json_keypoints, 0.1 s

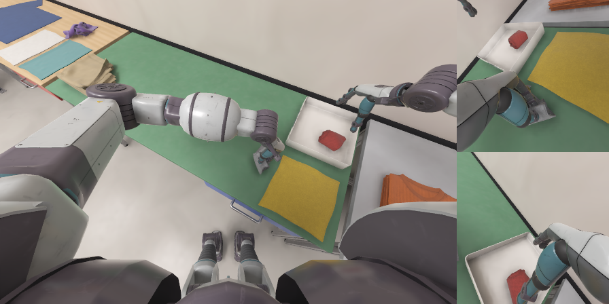R 535 -482 1025, 0 0 -100, 100 1 0, 119, tips 21 -14 152, 30 128 154, 6 130 155. L 400 -159 872, -16 27 -95, -46 83 31, 7, tips 21 -45 154, 30 -71 155, 6 -72 154. Base. Head 0 63. Camera 111 0 1513, 45 0 -89, 0 -100 0
{"right": {"points": [534.8, -482.2, 1144.7, 465.5, -482.7, 1024.6, 604.5, -481.8, 1024.8], "thumb": [21.4, -13.6, 151.9], "index": [29.9, 128.5, 154.0], "middle": [5.6, 129.9, 154.7]}, "left": {"points": [419.6, -191.2, 985.9, 393.9, -148.4, 876.0, 406.1, -170.4, 867.8], "thumb": [21.1, -44.7, 153.6], "index": [30.0, -71.1, 154.8], "middle": [5.7, -72.0, 154.4]}, "base": [0.0, 0.0, 0.000], "head": [0.001, 1.099]}

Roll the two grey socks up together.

{"right": {"points": [534.6, -482.3, 1144.8, 465.5, -482.6, 1024.6, 604.5, -481.7, 1025.0], "thumb": [21.4, -12.9, 152.3], "index": [30.0, 128.7, 154.2], "middle": [5.6, 129.4, 154.7]}, "left": {"points": [436.0, -207.2, 980.7, 402.2, -157.1, 876.4, 413.2, -174.7, 866.9], "thumb": [21.3, -46.8, 153.1], "index": [29.8, -69.7, 153.7], "middle": [5.8, -71.0, 153.8]}}
